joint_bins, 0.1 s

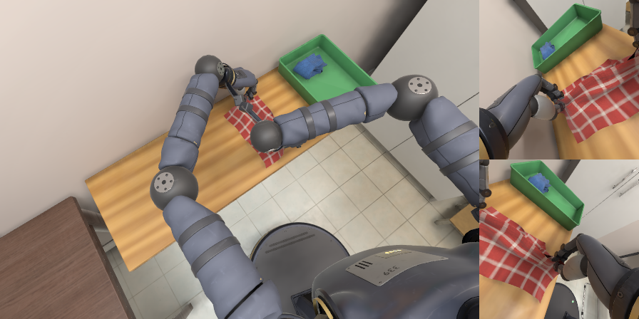R joints 87 -2 -99 85 74 -115 158, 479 18 68, 1 0 -100, 31 -95 0, 0, tips 14 42 122, 23 52 125, 6 53 124, -10 43 56, -22 42 51. L joints 78 22 -79 56 103 -61 -47, 667 78 67, 0 0 -100, -31 95 0, 0, tips 15 -43 122, 24 -54 125, 6 -53 124, -10 -43 56, -22 -42 51. Torso joints 636. Base. Camera 228 238 751, 33 -10 -94, -32 -95 -1

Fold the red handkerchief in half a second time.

138 129 127 132 137 129 126 0 128 128 128 128 128 128 128 128 128 128 128 128 128 128 128 135 132 124 135 130 128 137 0 128 128 128 128 128 128 128 128 128 128 128 128 128 128 128 130 128 128 128
